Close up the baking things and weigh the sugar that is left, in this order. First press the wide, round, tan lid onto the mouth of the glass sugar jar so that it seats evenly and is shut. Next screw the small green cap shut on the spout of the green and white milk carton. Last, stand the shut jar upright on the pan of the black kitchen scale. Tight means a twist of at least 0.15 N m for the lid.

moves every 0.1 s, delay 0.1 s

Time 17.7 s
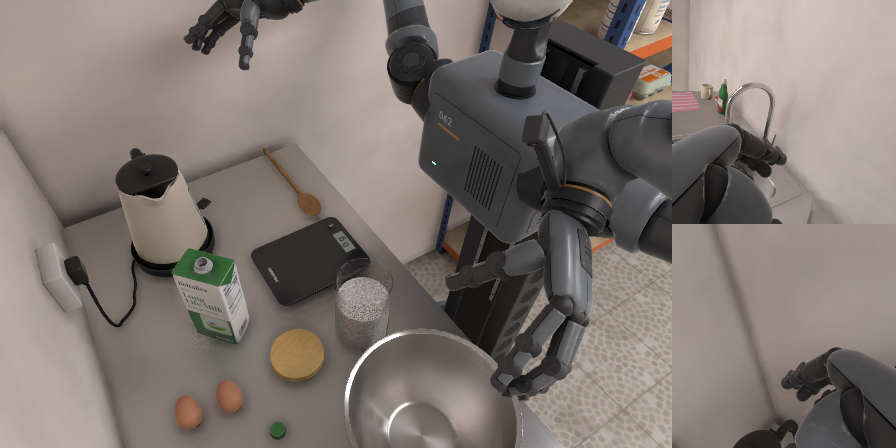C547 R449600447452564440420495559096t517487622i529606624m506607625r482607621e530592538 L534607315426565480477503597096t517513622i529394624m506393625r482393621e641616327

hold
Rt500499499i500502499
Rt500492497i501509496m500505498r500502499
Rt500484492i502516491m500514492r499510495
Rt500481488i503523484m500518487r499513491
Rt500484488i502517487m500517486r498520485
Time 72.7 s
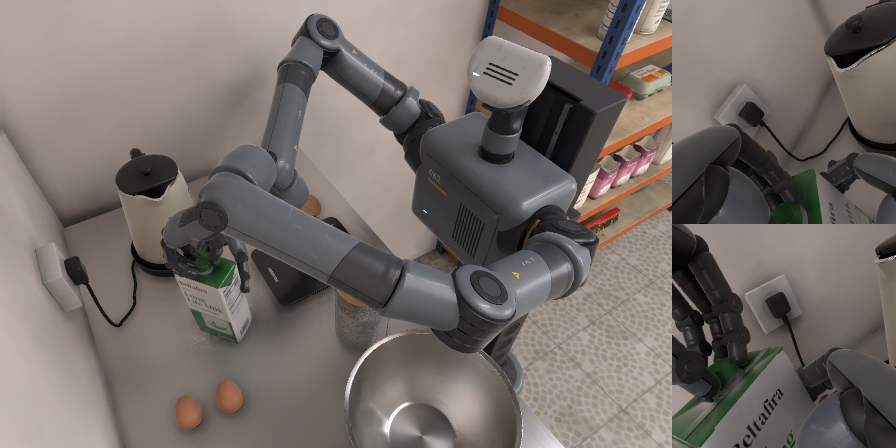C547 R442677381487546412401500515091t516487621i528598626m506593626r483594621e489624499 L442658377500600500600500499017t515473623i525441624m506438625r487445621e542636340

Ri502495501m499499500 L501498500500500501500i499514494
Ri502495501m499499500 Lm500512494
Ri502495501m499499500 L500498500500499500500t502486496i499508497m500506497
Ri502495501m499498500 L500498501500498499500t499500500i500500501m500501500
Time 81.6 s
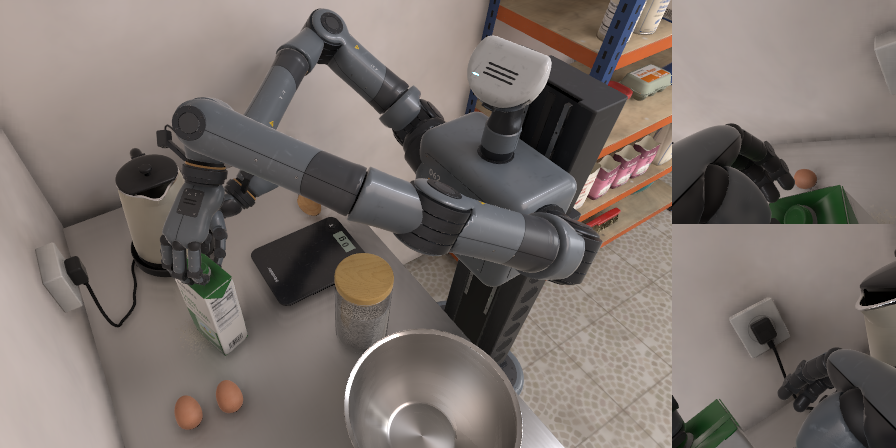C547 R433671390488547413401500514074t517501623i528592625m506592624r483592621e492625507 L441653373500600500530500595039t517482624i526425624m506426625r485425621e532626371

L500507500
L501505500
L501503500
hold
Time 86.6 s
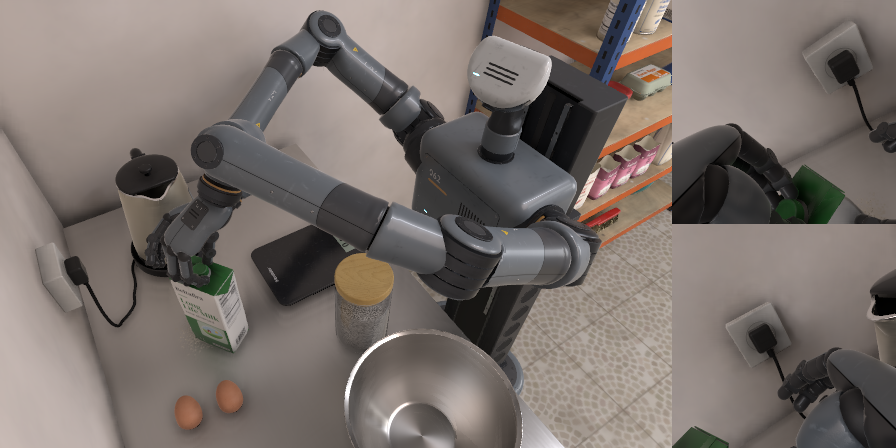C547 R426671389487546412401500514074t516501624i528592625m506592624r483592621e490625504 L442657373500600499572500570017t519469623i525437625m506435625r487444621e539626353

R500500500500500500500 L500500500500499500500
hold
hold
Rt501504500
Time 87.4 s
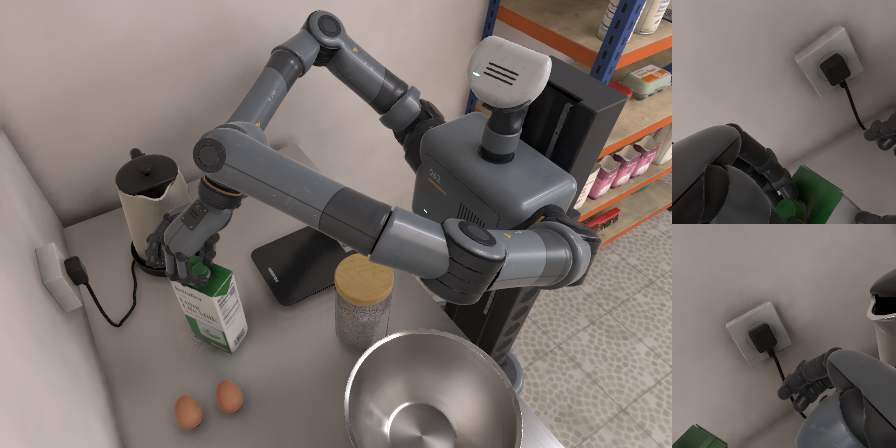C547 R426671389488546412401500514073t517502623i528592625m506592624r483592621e490625504 L442657373500600499574501567016t518469623i525437625m506435625r487444621e539626352

L501499500500509500500
L502499500501510500500
L502499500501508500500
Rt502504501 L501499500500505500500t502464483i498524490m500518492
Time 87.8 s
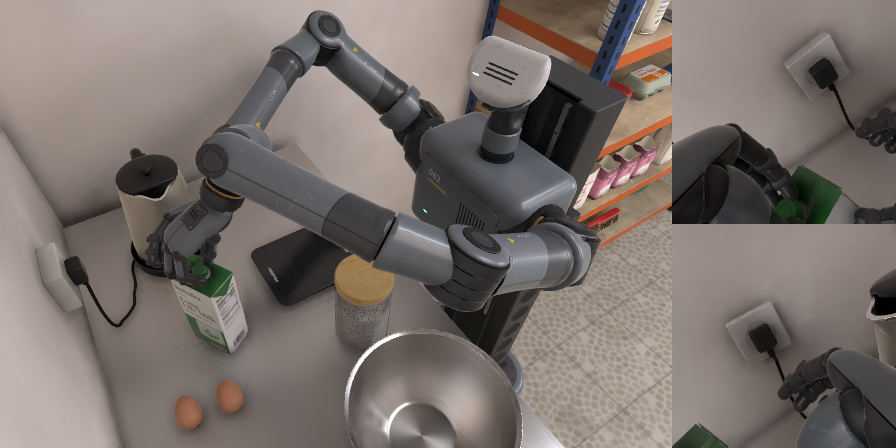C547 R426670389488546412401500513075t517500623i528592625m506592624r483592621e491625504 L442657373500600499581501558016t518469623i525437625m506434625r487444621e541627349

R499500500 L500499500500503500500
L500499501500503500500
Rt502505501 L501499501500503500500
Rt502506501 L501499500501503500500
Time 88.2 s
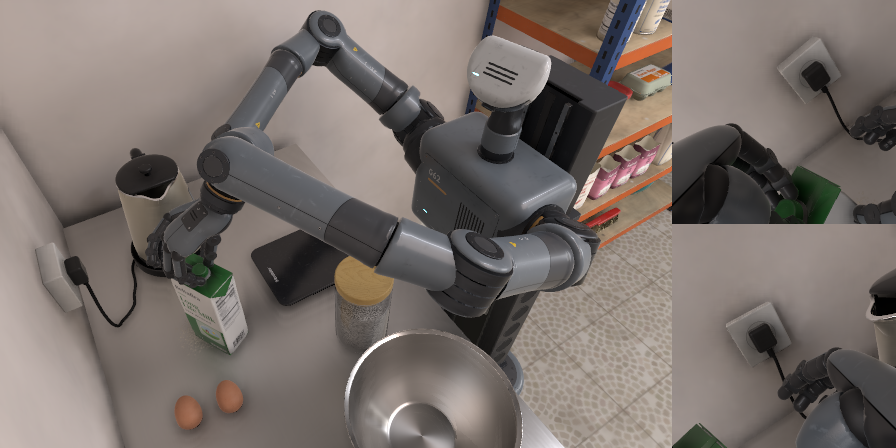C547 R426671389488546412401500513076t517500623i528592625m506592624r483592621e491625504 L442657373499600499584501554016t518469623i525437625m506434625r487444621e541627348

hold
hold
R501500501t502505501i500502500m500502500r500502500 Lt500469487i498521492m500516494
R504500504t502504501 Lt500486496i499509498m500507498
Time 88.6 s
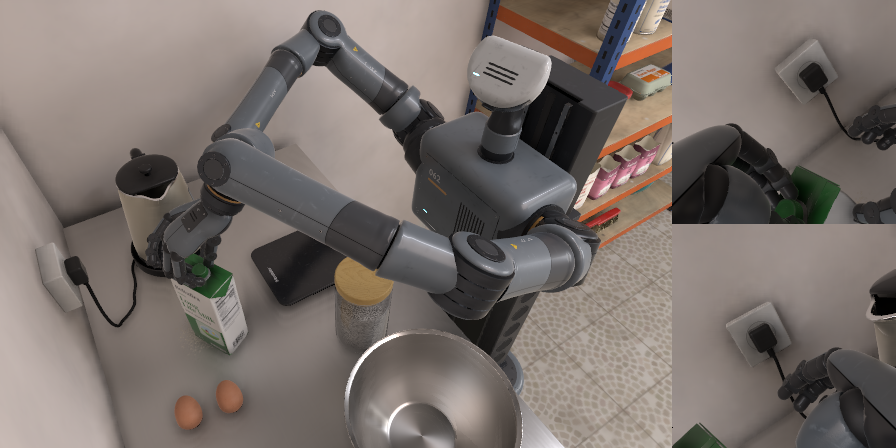C547 R426671389488546412401500513075t517500623i528592625m506592624r483592621e491625505 L442657373499600499585501552016t518469623i525437625m506435625r487444621e541628347

R505500505m500502500r500502500 Lt500501500i500499500m500499500
R506500506t501502501 L501499501i500499500r500499500
R506500506 Lt500501499i500499499m500498499r500497500
R506500505t499497500 L501498500t500501500i500499500m500498500r500496500
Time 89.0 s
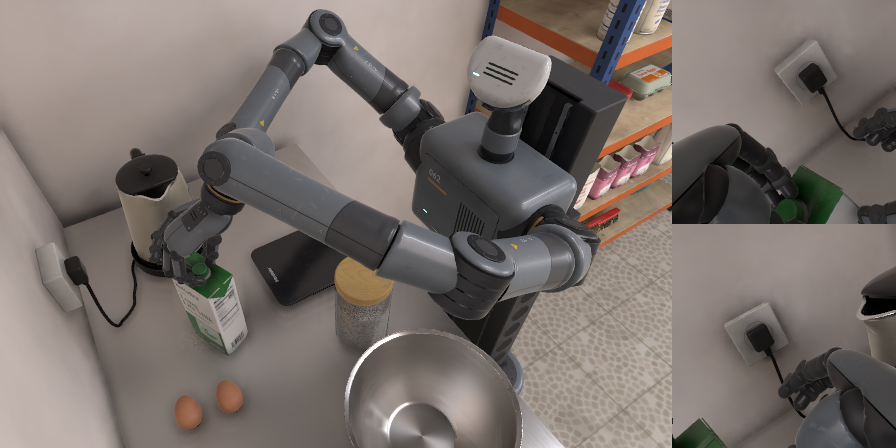C547 R428670391488546412401500514074t518503624i528594625m506594624r483594621e491625507 L442657373499600499585501552021t518471624i525434625m506433626r487444621e541628347

R503499503t499496499 Lt500504500i500496500m500496500r499494500
Lt499510500i501491499m500491499r499485500
Rt499498499 Lt499513500i501486499m500488499r498481500
Lt499516500i501484499m500485499r499484500
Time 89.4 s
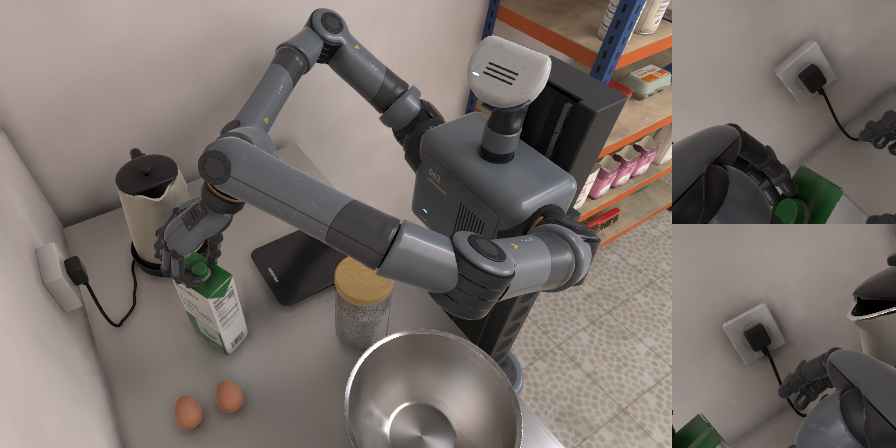C547 R430670393487546412401500514077t518501624i528594625m506594624r483594621e492625509 L442657373499600499586501552027t518474623i525432625m506429626r486439621e541627347

Lt499517500i501484500m500485500r498483500
Lt500518500i501484500m500484500r498482500
L500500500t500517500i502484500m500483500r498483499
Lt500517498i502484499m500483499r498482499
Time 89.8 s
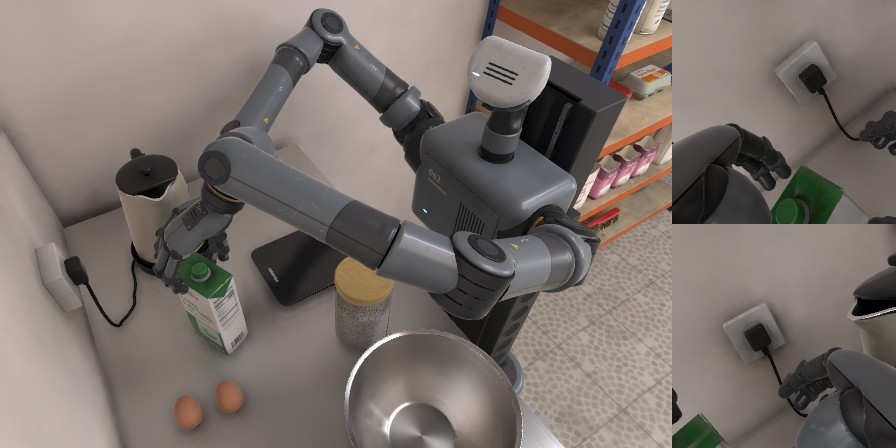C547 R430670392487546412401500514078t517499623i528594625m506594624r483594621e492625509 L442657373499600499586501552070t517496624i528409625m506409625r484412622e541627347

Lt500517495i502484496m500483496r498481497
Lt500517493i502484492m500484493r498484495
Lt500518492i501488492m500484490r499486492
Lt500514491i502486490m500486490r499486491
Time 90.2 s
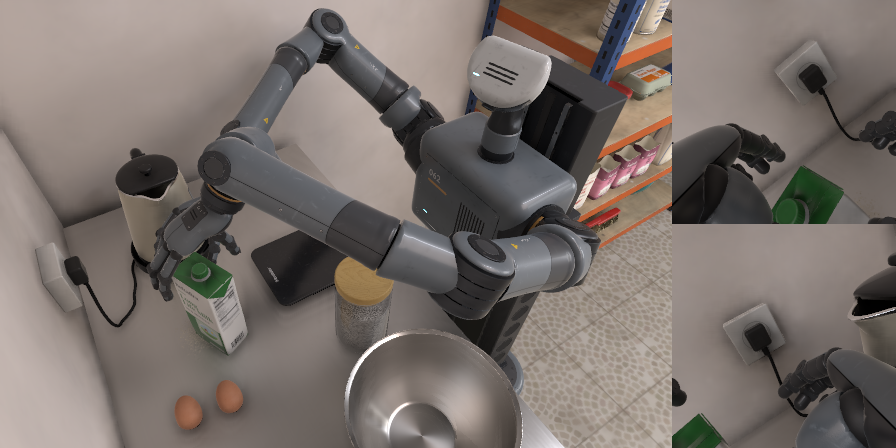C547 R430670392487546412401500514078t517499623i528594625m506594624r483594621e492625509 L442657373499600499586501552096t517515621i529391622m506389623r482391620e541628347

Lr499489492
Li501494495m500496497r499493495
Lt500501497
L500499500
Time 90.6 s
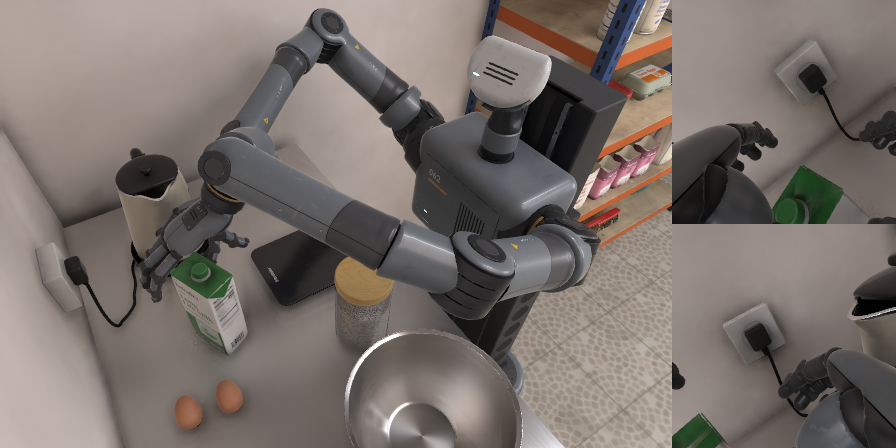C547 R430670392487546412401500514078t517499623i528594625m506594624r483594621e492625509 L442657373499600499586501552096t517532611i531375611m506373612r480375609e541628347

R501497500e500497501 L500496500e500497501
R501492500e500493501 L500492500e500492500
R500486500e500487500 L501487500e500487500
R500483500e500483500 L501483500e500483500
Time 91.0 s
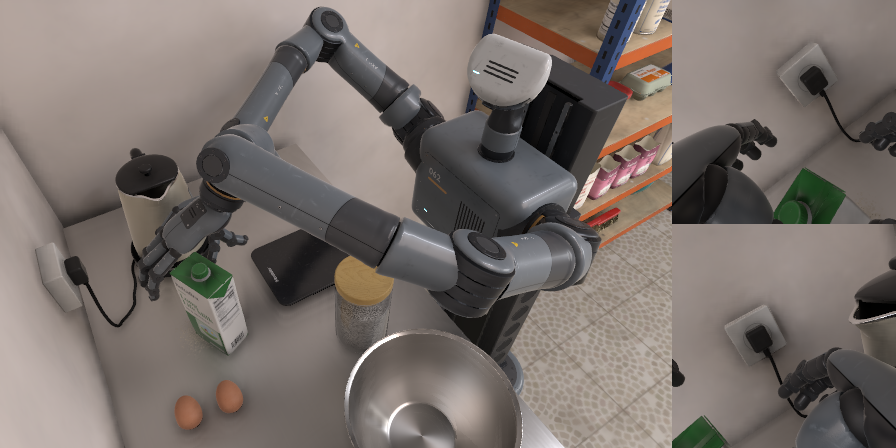C547 R430669392487546412401500514078t517499623i528594625m506594624r483594621e492624509 L442655373499600499586501552096t517532610i531375610m506373612r480374608e541626347

R501479500e500481500 L500479500e499481501
R500476500e501479501 L500476500e499479502
R500476500e501479501 L500477500e500479501
R500478501e500480501 L501478500e500479501
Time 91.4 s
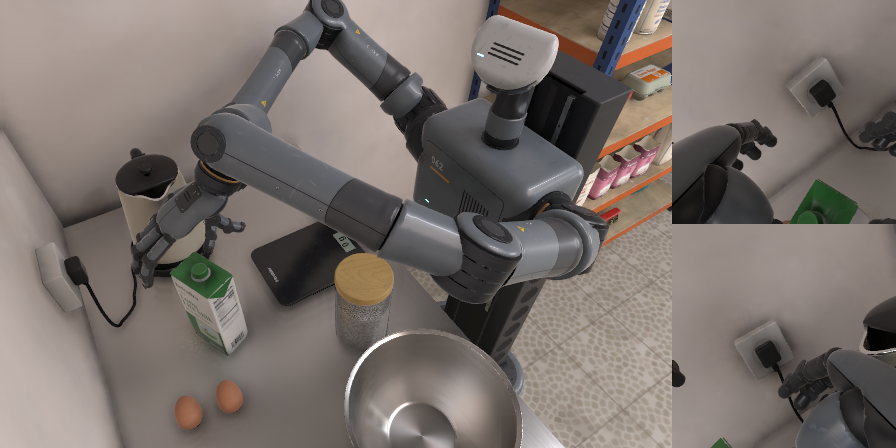C547 R430660392487546412401500514078t517499623i528594625m506594624r483594621e492616509 L442646373500600499586501552096t517532610i531375610m506373612r480374608e541618347

R500480500e500480501 L500479500e500480501
R500481500e500480500 L500481500e500480500
R500481500e500480500 L500481500e500480500
R500481500e500480500 L500481500e500481500
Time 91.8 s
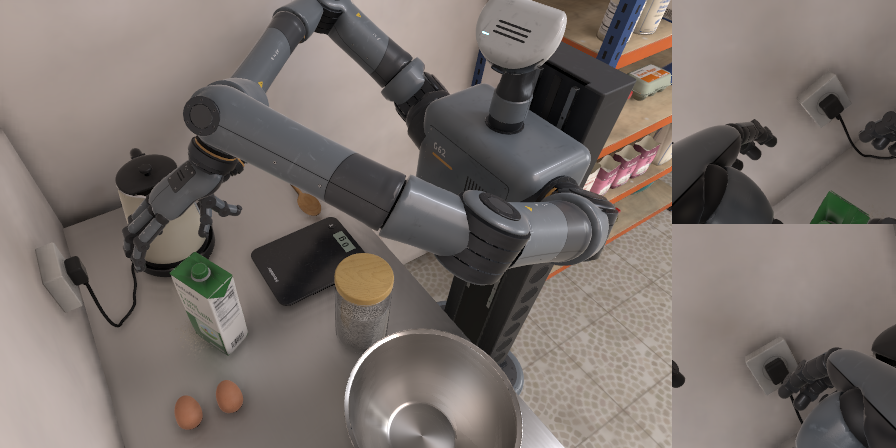C547 R430652392488546412401500514078t517499623i528594625m506594624r483594621e492607509 L442638373499600499586501552096t517532610i531375610m506373612r480374608e541609348

R500480500e500481500 L500479500e499481500
R501480500e500480500 L501480500e500480500
R501481500e500480500 L501481500e500480500
R500481500e500480500 L500481500e500480500
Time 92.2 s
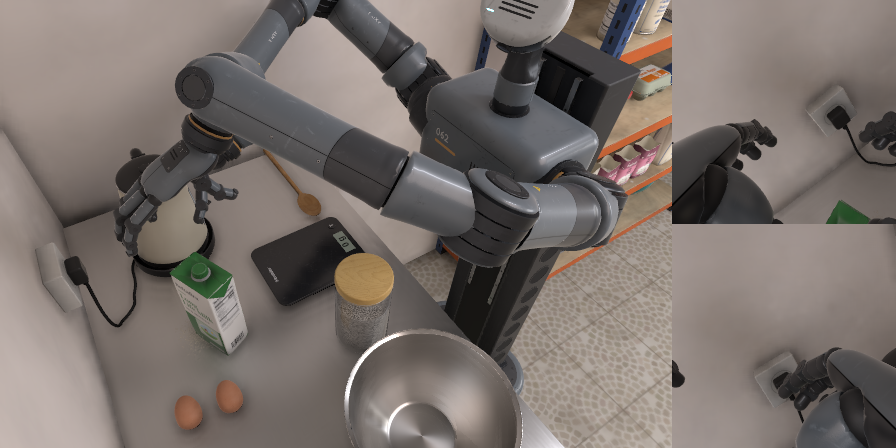C547 R430642393487546412401500514078t517499623i528594625m506594624r483594621e492599509 L442628373499600499586501552096t517532610i531375610m506373612r480374608e541600348

R500479500e500480500 L500479500e499480501
R500480500e500481500 L500480500e499480500
R500481500e499481500 L500481500e500481500
R500480500e500480500 L500480500e500480500
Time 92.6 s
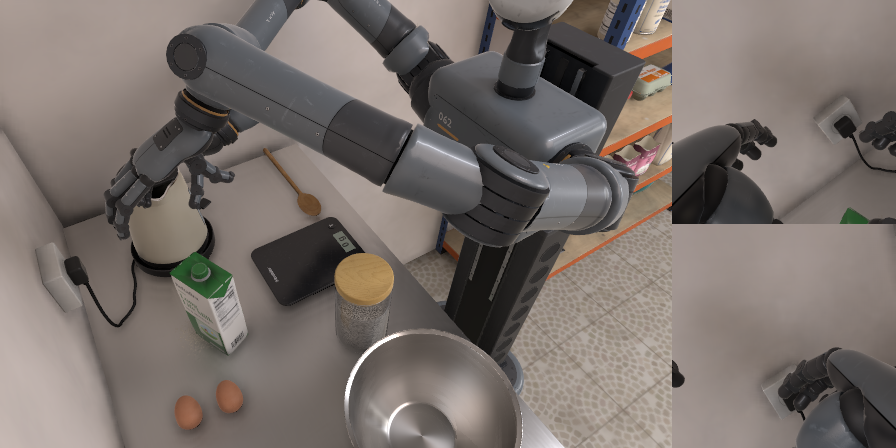C547 R430633392488546412401500514078t517499623i528594625m506594624r483594621e492590509 L442620373499600499586501552096t517532610i531375610m506373612r480374608e541592348

R500480500e500480500 L500480500e500480500
R501480500e500480500 L501480500e500480500
R501480500e500480500 L501480500e500480500
R500480500e500480500 L500480500e500480500
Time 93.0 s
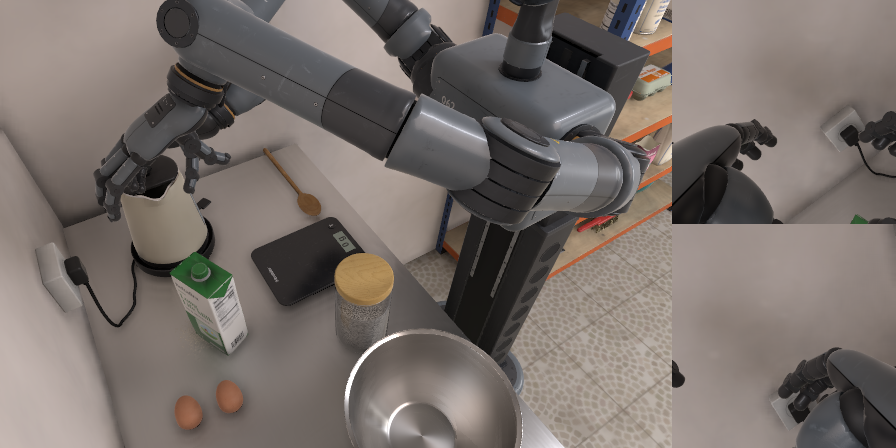C547 R430626392488546412401500514078t517499623i528594625m506594624r483594621e492581509 L442612373499600499586501552096t517532610i531375610m506373612r480374608e541583348

R500481500e500480500 L500481500e499481500
R500481500e500480500 L500481500e499481500
R500480500e500480500 L500480500e500480500
R500480500e500480500 L501480500e500480500
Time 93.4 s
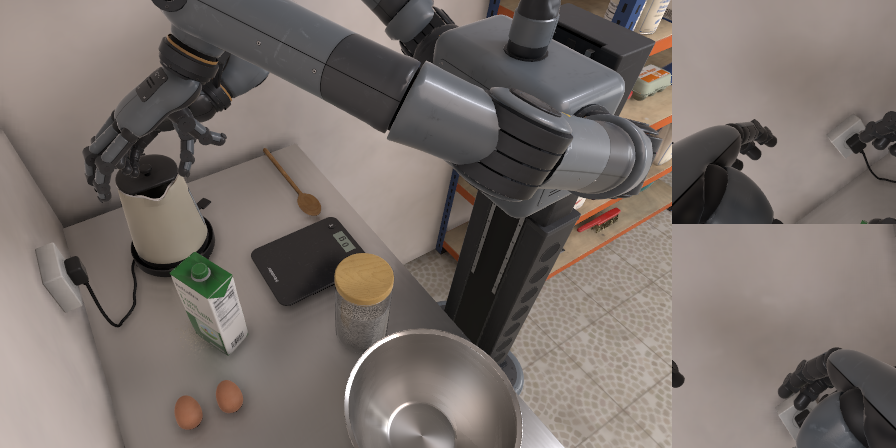C547 R430616393488546412401500514078t517499623i528594625m506594624r483594621e492573509 L442603373499600499586501552096t517532610i531375610m506373612r480374608e541575347

R501480500e500480500 L501480500e500480500
R501482500e499481500 L500482500e500481500
R500485500e498481499 L500486500e499482499
R500491500e499487499 L500491500e500488499
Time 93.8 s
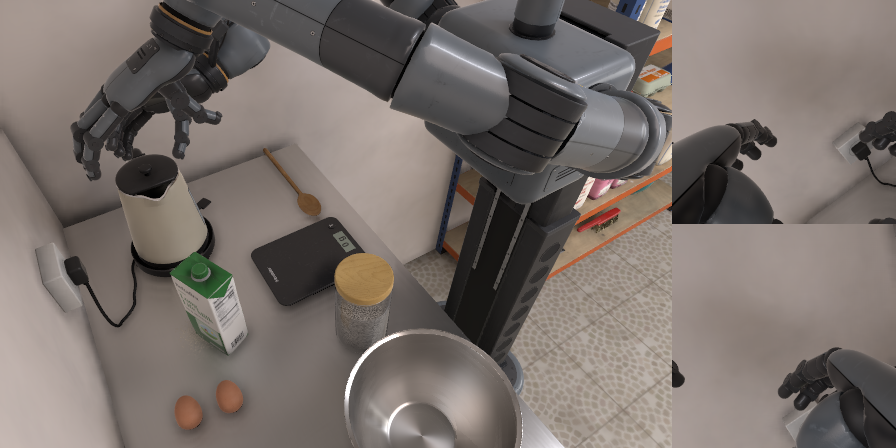C547 R430608392487546412401500514078t517499623i528594625m506594624r483594621e492564509 L442594373499600499586501552096t517532610i531375610m506373612r480374608e541566347

R500496500e499494500 Le500494500
L500499500
hold
hold
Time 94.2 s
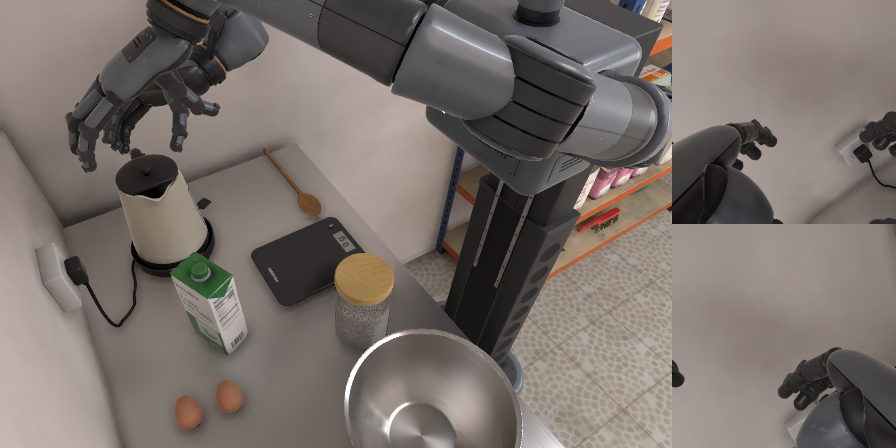C547 R430606393488546412401500514078t517499623i528594625m506594624r483594621e492561509 L442592373499600499586501552096t517532610i531375610m506373612r480374608e541562347

hold
L508508494503501501500
L515518488507501504500
L522528479512502506500
L528534474515502507500
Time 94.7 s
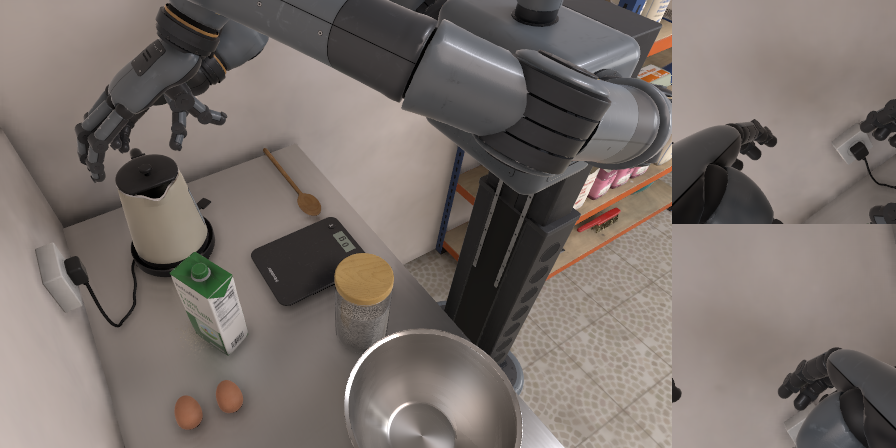C547 R429606393487546412401500514078t517499623i528594625m506594624r483594621e492561509 L444595372498600502586500551096t517532610i531375610m506373612r480374608e545565340

L531538473516502508500
L531538476516502508500
L531539478516502507500
L530539479516502507500
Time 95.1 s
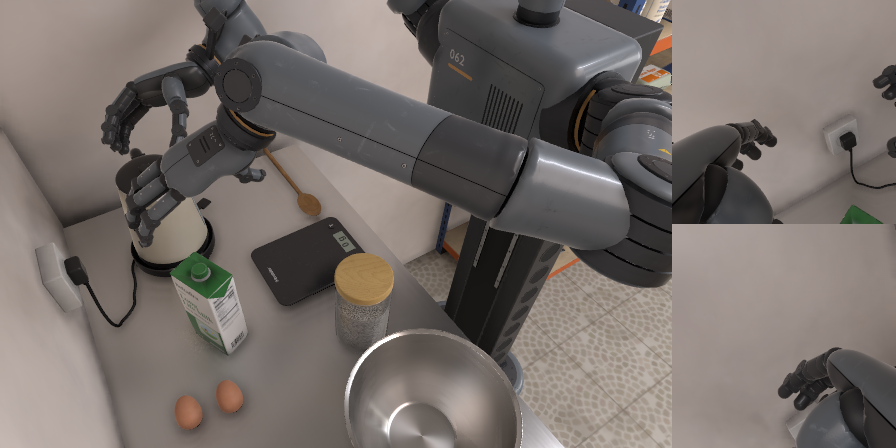C547 R430606392488546412401500514078t517499623i528594625m506594624r483594621e492561509 L457612361485595526588500548096t517532610i531375610m506373612r480374608e564577320

L532539479516502507500
L533538480515502507500
L535537482514502506500
L538537485514502506500
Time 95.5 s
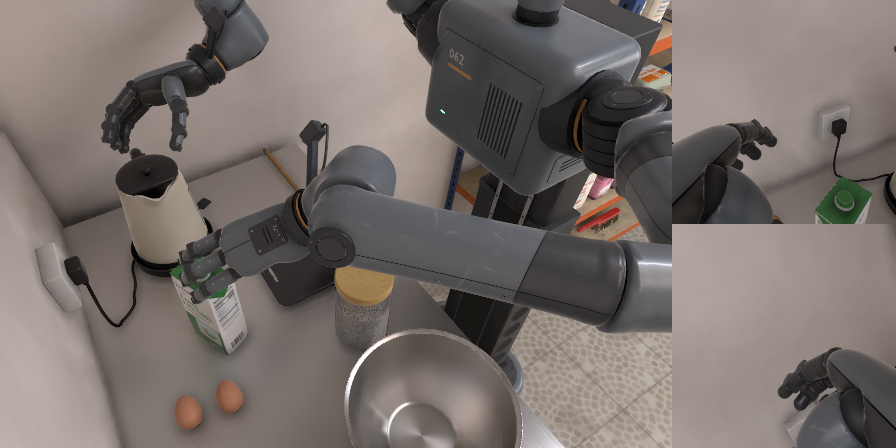C547 R430606393488546412401500514078t517499623i528594625m506594624r483594621e492561509 L470628354476585547589500546096t517532610i531375610m506373612r480374608e587589311

L540535490512502506500
L541533495511502505500
L539529499509502503500
L538525501507501503500
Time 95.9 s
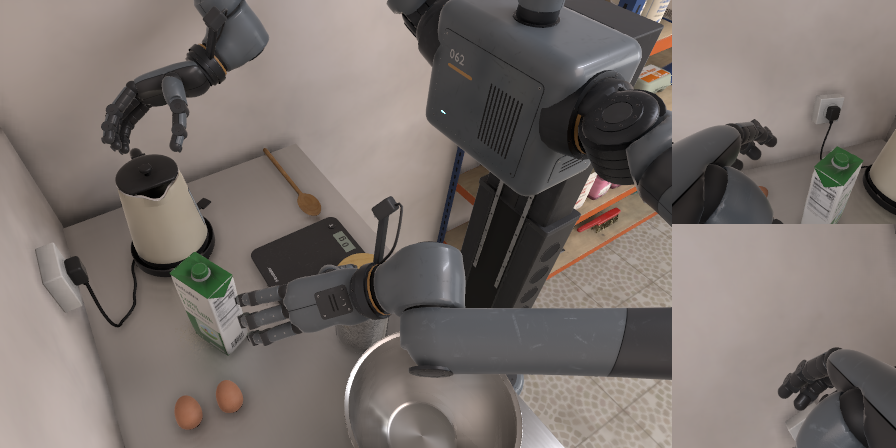C547 R430606392488546412401500514078t517499623i528594625m506594624r483594621e492561509 L488643349471573562590500543096t517532610i531375610m506373612r480374608e609595312

L532519503505501502500
L524514503503501501500
L519511504502500501500
L518510503502500501500
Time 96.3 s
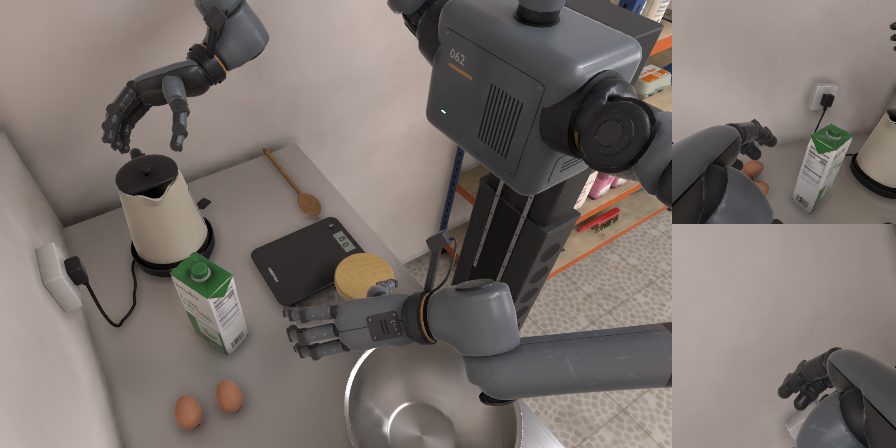C547 R430605393488546412401500514078t517499623i528594625m506594624r483594621e492561509 L501651350469568566591499542096t517532610i531375610m506373612r480374608e623598315

L518509502502500501500
L522513504502500501500e528534516
L530519508503501501500e536550527
L530521509503500501500e535555535
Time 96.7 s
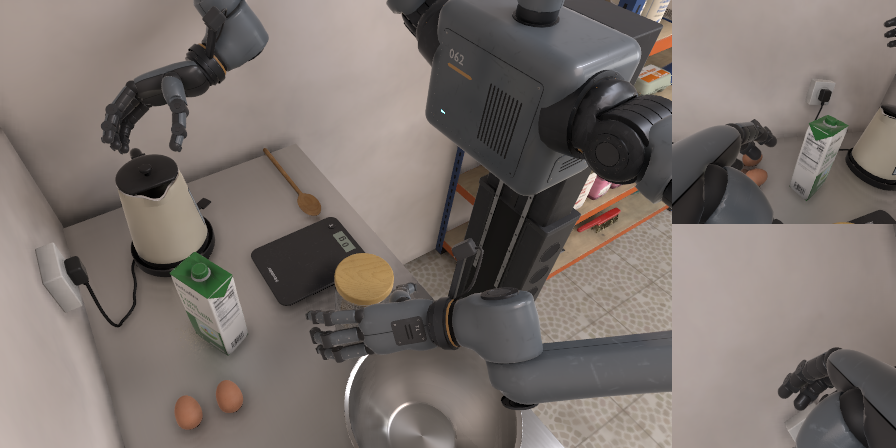C547 R430606393488546412401500514078t517499623i528594625m506594624r483594621e492561509 L510656352468566568591500542096t517531610i531375610m506373612r480374608e633609321

L517519511e518541526
L503515513e504525512
L498508508e498510503
Le498503501
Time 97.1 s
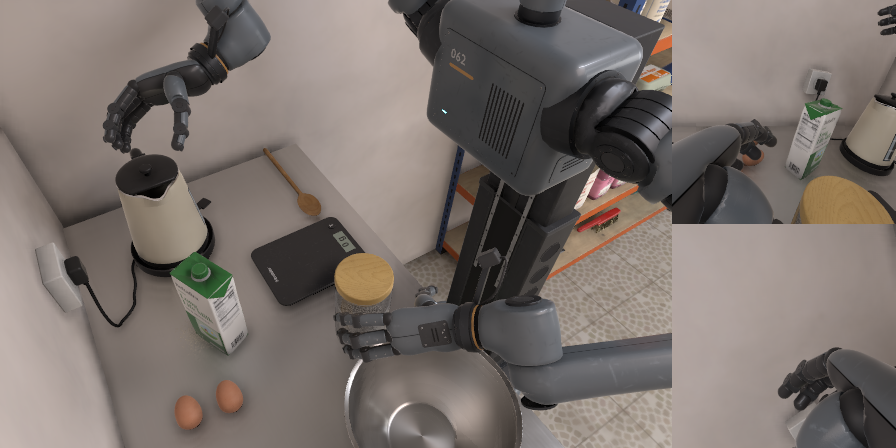C547 R430605393487546412401499514078t517499623i528594625m506594624r483594621e492561509 L518664358467563570591500542096t517531610i531375610m506373612r480374608e643627331

L499500500
hold
L500502502t500499503i500504503m500505504r501505504
L497507507t500492507i499509508m500511508r501510508
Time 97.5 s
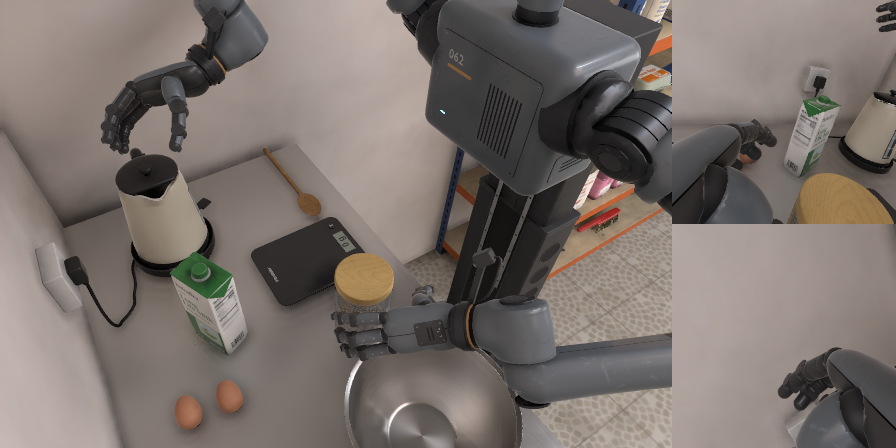C547 R430606393487546412401500514078t517499623i528594625m506594624r483594621e492561509 L517664358468563570591500542096t517531610i531375610m506373612r480374608e642628331

L494514514t500490508i500502502m500502501r501506504
L491520520501500500500t500501500i500501501m500501501r500501501
L490522521t501500500i499505503m500504503r500503502
L491520519t500500499m500505503
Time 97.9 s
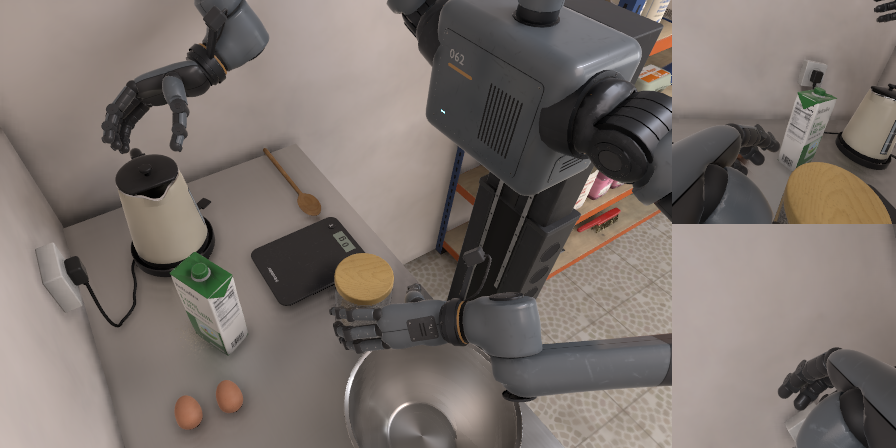C547 R430606393487546412401500514078t517499623i528594625m506594624r483594621e492561509 L515670364468563571591500542096t517524617i531379614m506378616r481381613e639631331

L493516516t500497501m500504503
L495510512t500496501i500503501
L497506507t499487505i500509503m500506502
L499503503t500499500i500499500m500501500
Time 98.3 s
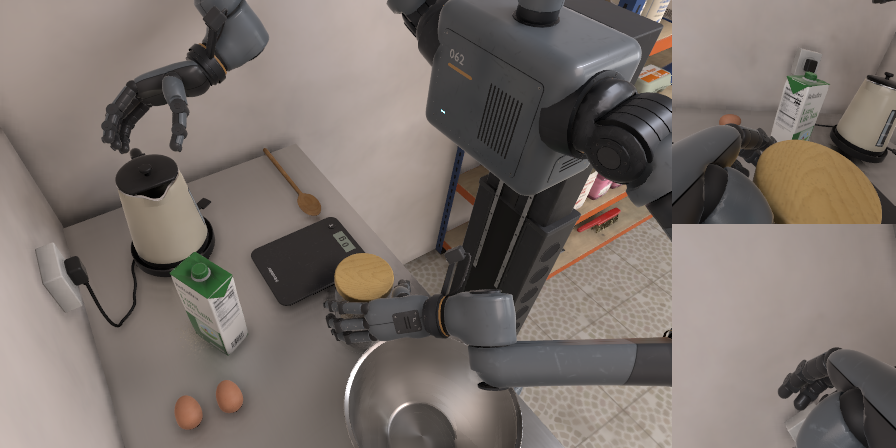C547 R430606393487546412401500514078t517499623i528594625m506594624r483594621e492561509 L512677371468562571591500542096t517523617i530385618m506383620r481384616e635636330

Li500497499
hold
hold
Lt500496503i499505503m500504503r500505503
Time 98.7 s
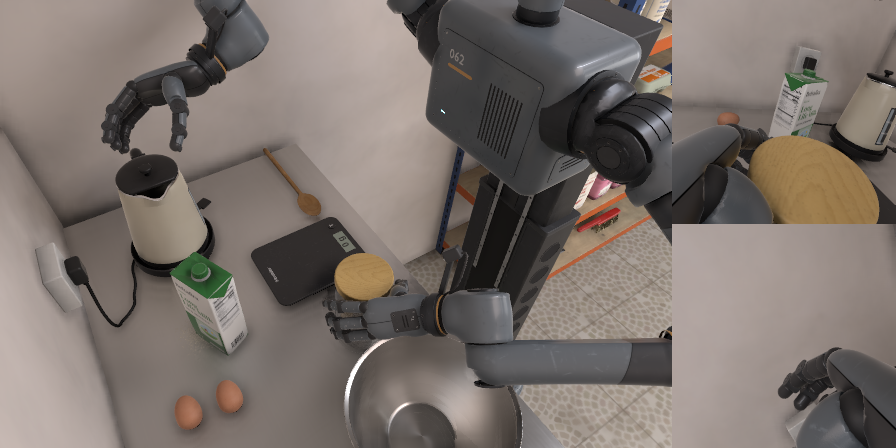C547 R430606393487546412401500514078t517499623i528594625m506594624r483594621e492561509 L511678372468563571591500542096t517521617i530385618m506385620r481384616e634636330

Lt500490505i499511506m500510505r501510505
Lt500490505i499512506m500512504r501512504
Lt500496502i499513504m500512502r501512502
Lt500501500i500499500m500510501r501511501
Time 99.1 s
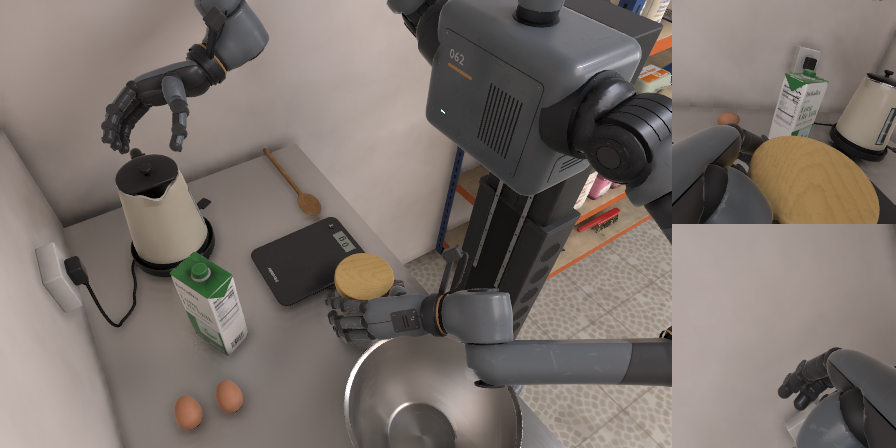C547 R430606393487546412401500514078t517499623i528594625m506594624r483594621e492561509 L511678371468563571591500542096t517514621i529393623m506393624r482393620e634636330

Lm500512501r501511500
Lt500483505i500505502m500503501r500502500
Lt501466506i498521505m500505500
Lt502451504i498528506m500510500
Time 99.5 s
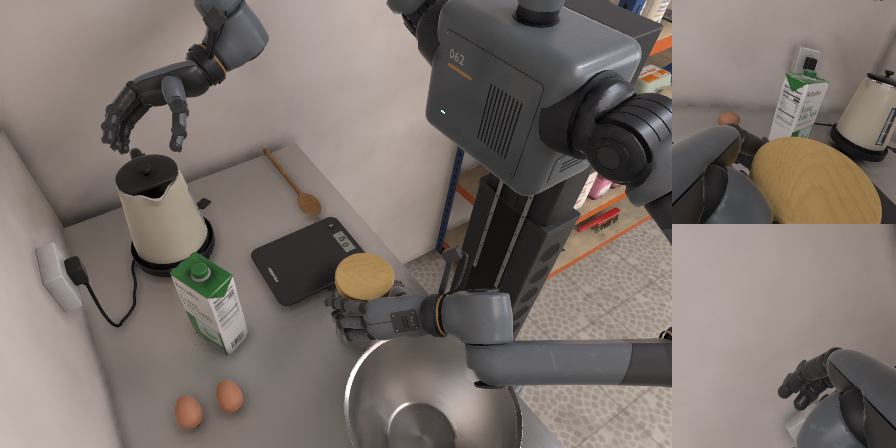C547 R430606392487546412401500514078t517499623i528594625m506594624r483594621e492561509 L511678371468563571591500542096t517516621i529393623m506403625r483406621e634636330

Lt502453503m500512499
L499498501i498524504m500513499
L499494501t502457502m500512500
R500500500 L499488501499499501500t503457502
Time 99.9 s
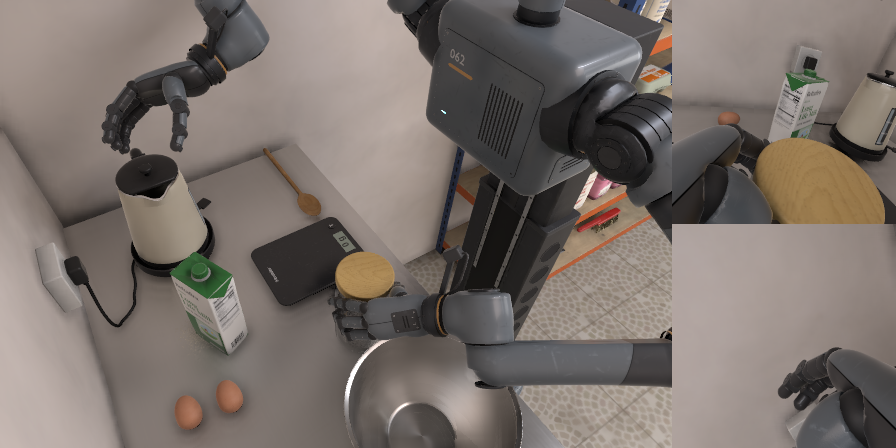C547 R430606392487546412401500514078t517499623i528594625m506594624r483594621e492561509 L511678371468563571591499542093t516510623i529397624m506403625r483403621e634636330

R501499500 L499480501
L499476503t508457503m500514500
L500476503t510459502
L500482503
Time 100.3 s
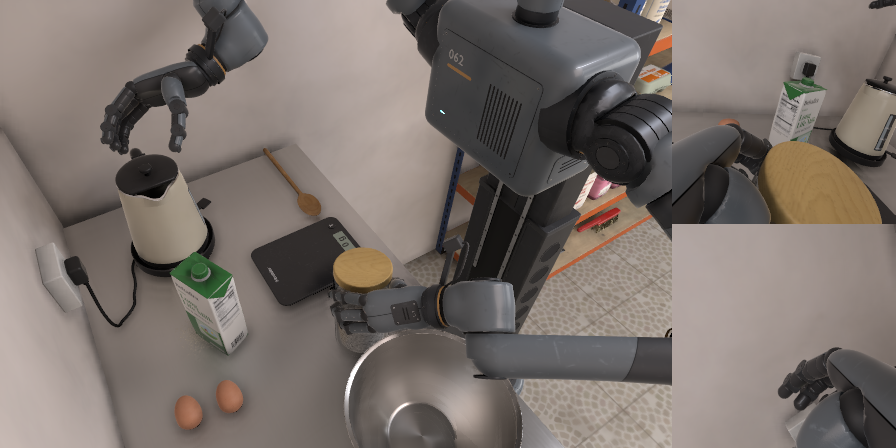C547 R430606392487547412401500514078t517499623i528594625m506594624r483594621e492561509 L511672372467563570591500542091t511508623i529399625m506401625r483403621e634632328

Lt510459502
hold
hold
hold
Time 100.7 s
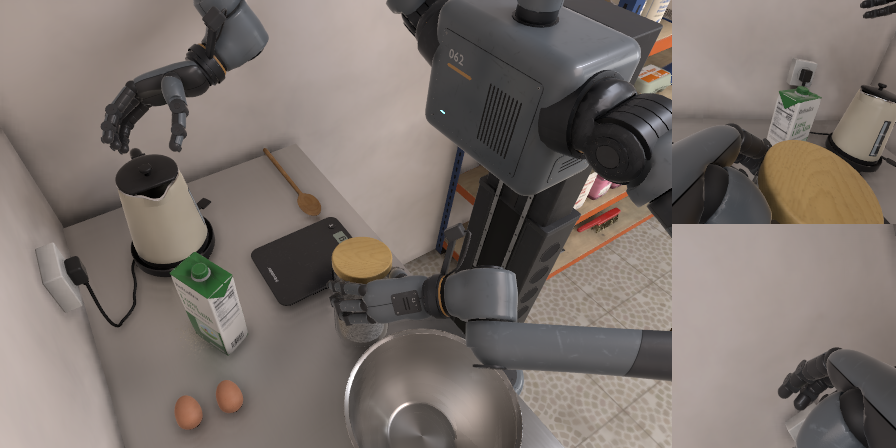C547 R430606392487546412401500514078t517499623i528594625m506594624r483594621e492561509 L511668373467563571591500542091t515508623i529399625m506402625r483403621e633631327

L496493506501501500500
L490489513
L484487521502502501500t509459502m499515499
L479487528503502501500
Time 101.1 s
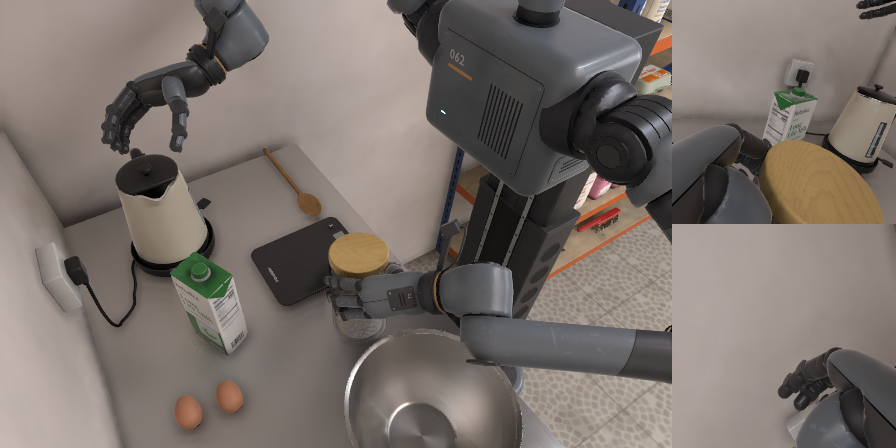C547 R430605392487547412401500514078t517499623i528594625m506594624r483594621e492561509 L508666375468562571591499541091t515508623i529399625m506402625r483403621e630632326

L476490532504503501500
L475493533505503501500m499514500
L475496534505503501500e463531511
L475497534505503501500e463529514
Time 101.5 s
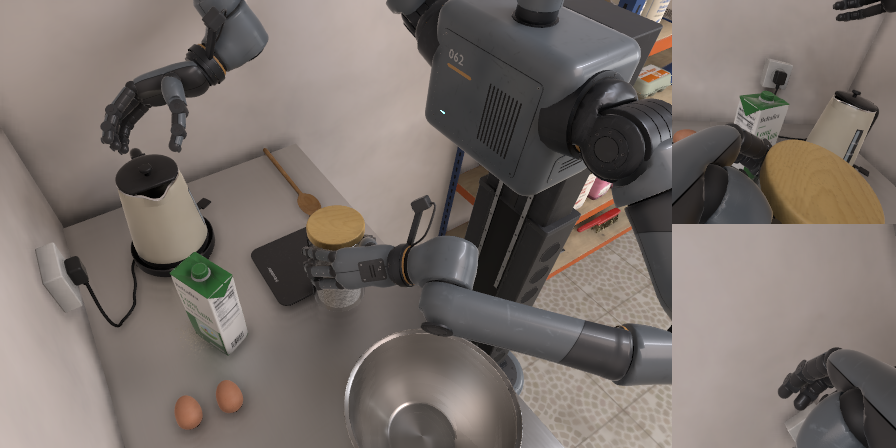C547 R429606392487546412401500514078t517499623i528594625m506594624r483594621e492561509 L498663389471558576593498537091t516508623i529399625m506402625r483403621e616644326

L475499533504503501500e464524515
L477500531504502501500
L481504526503501500500
L485507521502501500500
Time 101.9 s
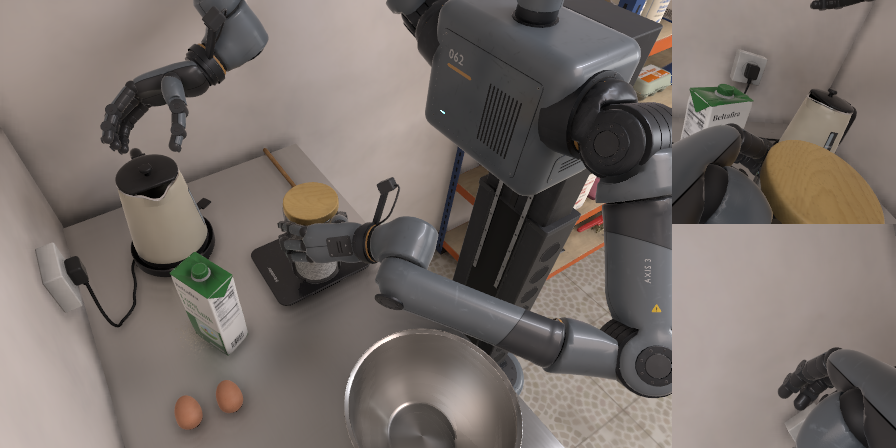C547 R430606392487546412401500514078t517499623i528594625m506594624r483594621e492561509 L488663402474553581594497533091t516508623i529399625m506402625r483403621e600654333

L489507515
L493505510
L497502504
hold
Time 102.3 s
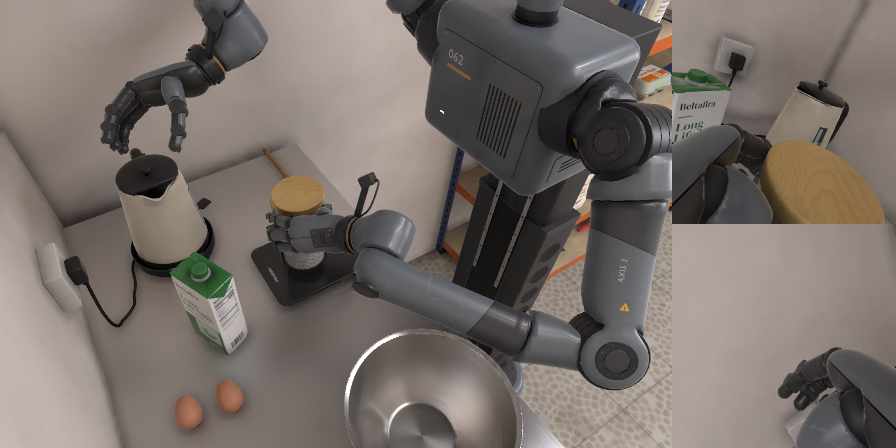C547 R429606392487546412401500514078t517499623i528594625m506594624r483594621e492561509 L481668411475551582595496532091t516508623i529399625m506402625r483403621e593658337

L502497500t508460502m499514499
L502497500m499514499
Lm499514500
L501500499m499514500
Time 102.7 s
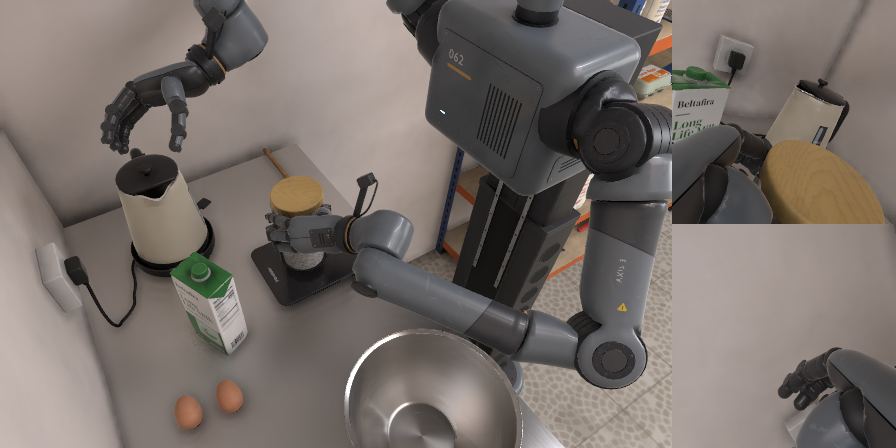C547 R430606392488546412401500514078t517499623i528594625m506594624r483594621e492561509 L481668411475551582595496532091t517508623i529399625m506402625r483403621e593659338

L501502499501500501500m499514500
L502505499502500501500m499514500
L502506500502500502500m499514500
L501508500m499514500
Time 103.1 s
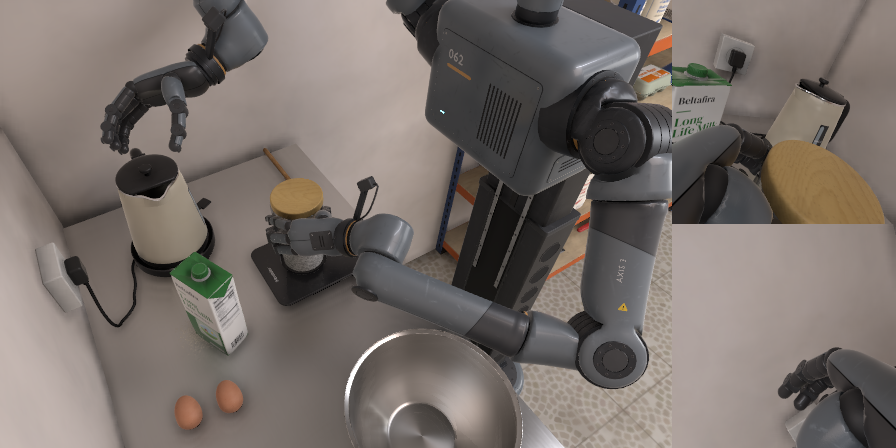C547 R429606392488546412401500514078t517499623i528594625m506594624r483594621e492561509 L481670411474550582595496532091t517508623i529399625m506402625r483403621e594659338

L501508499501500501500m499514500
L501505499502500501500m499514500
L502504500m499514500
L501504500t506460502m499514500
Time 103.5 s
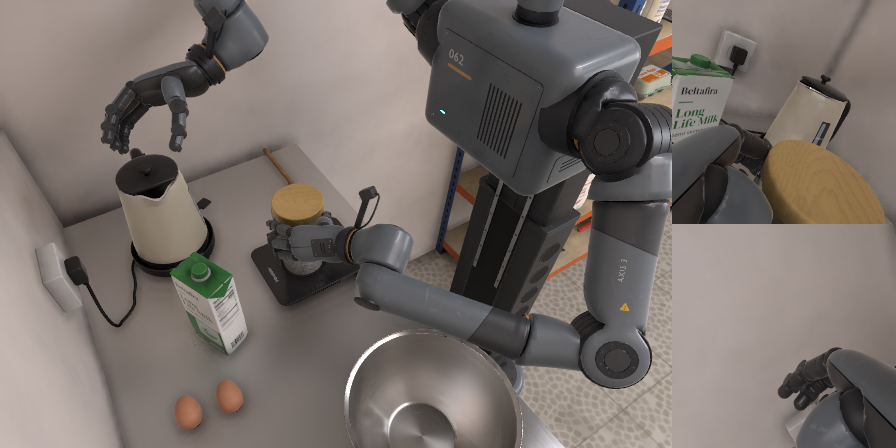C547 R430606392487546412401500514078t517499623i528594625m506594624r483594621e492561509 L481673411473548583595498532091t518508623i529399625m506402625r483403621e595659338

Lm499514500
Lt505461502m499514500
Lm499514500
L500505501t503470503i498517503m499511500
